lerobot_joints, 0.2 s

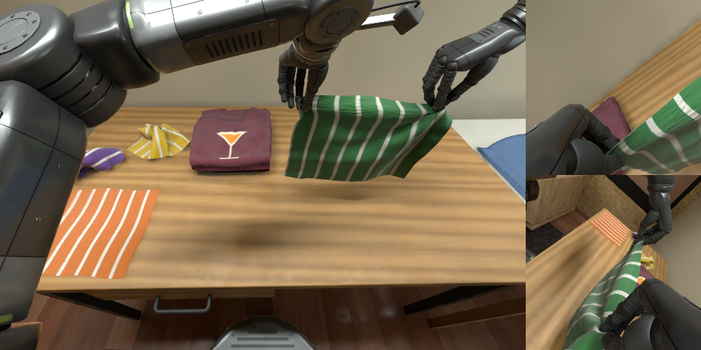R joints 125 52 -114 59 142 -96 -80, 519 -362 1135, 0 0 -100, -1 100 0, 0, tips 14 37 124, 21 49 125, 5 49 125, -13 47 122, -28 49 110. L joints 111 3 -82 84 69 -94 79, 517 -89 1134, 1 0 -100, -100 0 -1, 0, tips 16 -42 125, 23 -51 126, 4 -49 125, -13 -47 121, -28 -49 110. Torso joints 285. Base. Head 0 46. Camera 122 -3 1374, 65 0 -76, 0 -100 0
{"right_j1.pos": 124.7, "right_j2.pos": 52.0, "right_j3.pos": -113.5, "right_j4.pos": 59.3, "right_j5.pos": 142.1, "right_j6.pos": -95.6, "right_j7.pos": -80.2, "right_grip.pos": 0, "right_thumb_x.pos": 13.6, "right_thumb_y.pos": 36.9, "right_thumb_z.pos": 124.1, "right_index_x.pos": 21.0, "right_index_y.pos": 49.4, "right_index_z.pos": 125.4, "right_middle_x.pos": 5.0, "right_middle_y.pos": 48.7, "right_middle_z.pos": 125.0, "right_ring_x.pos": -12.6, "right_ring_y.pos": 46.8, "right_ring_z.pos": 121.9, "right_little_x.pos": -27.6, "right_little_y.pos": 49.1, "right_little_z.pos": 109.5, "left_j1.pos": 111.4, "left_j2.pos": 3.1, "left_j3.pos": -81.9, "left_j4.pos": 84.1, "left_j5.pos": 69.4, "left_j6.pos": -94.4, "left_j7.pos": 79.0, "left_grip.pos": 0, "left_thumb_x.pos": 16.0, "left_thumb_y.pos": -42.3, "left_thumb_z.pos": 124.7, "left_index_x.pos": 22.9, "left_index_y.pos": -50.8, "left_index_z.pos": 125.9, "left_middle_x.pos": 4.5, "left_middle_y.pos": -48.6, "left_middle_z.pos": 125.0, "left_ring_x.pos": -13.0, "left_ring_y.pos": -47.3, "left_ring_z.pos": 121.1, "left_little_x.pos": -27.6, "left_little_y.pos": -48.5, "left_little_z.pos": 109.5, "t1.pos": 285.3, "forward.pos": 0.0, "left.pos": 0.0, "turn_left.pos": 0.0, "pan.pos": 0.0, "tilt.pos": 45.8}

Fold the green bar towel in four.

{"right_j1.pos": 124.6, "right_j2.pos": 51.9, "right_j3.pos": -113.6, "right_j4.pos": 59.1, "right_j5.pos": 141.9, "right_j6.pos": -95.8, "right_j7.pos": -80.3, "right_grip.pos": 0, "right_thumb_x.pos": 17.6, "right_thumb_y.pos": 61.9, "right_thumb_z.pos": 113.8, "right_index_x.pos": 19.5, "right_index_y.pos": 33.9, "right_index_z.pos": 119.0, "right_middle_x.pos": 4.8, "right_middle_y.pos": 42.0, "right_middle_z.pos": 121.9, "right_ring_x.pos": -12.6, "right_ring_y.pos": 46.7, "right_ring_z.pos": 121.9, "right_little_x.pos": -27.5, "right_little_y.pos": 49.1, "right_little_z.pos": 109.5, "left_j1.pos": 111.2, "left_j2.pos": 3.4, "left_j3.pos": -81.9, "left_j4.pos": 84.1, "left_j5.pos": 69.6, "left_j6.pos": -94.4, "left_j7.pos": 78.6, "left_grip.pos": 0, "left_thumb_x.pos": 18.0, "left_thumb_y.pos": -69.4, "left_thumb_z.pos": 112.3, "left_index_x.pos": 18.7, "left_index_y.pos": -33.4, "left_index_z.pos": 118.4, "left_middle_x.pos": 4.9, "left_middle_y.pos": -41.9, "left_middle_z.pos": 121.7, "left_ring_x.pos": -13.0, "left_ring_y.pos": -47.2, "left_ring_z.pos": 121.2, "left_little_x.pos": -27.5, "left_little_y.pos": -48.5, "left_little_z.pos": 109.5, "t1.pos": 285.3, "forward.pos": 0.0, "left.pos": 0.0, "turn_left.pos": 0.0, "pan.pos": 0.0, "tilt.pos": 45.8}
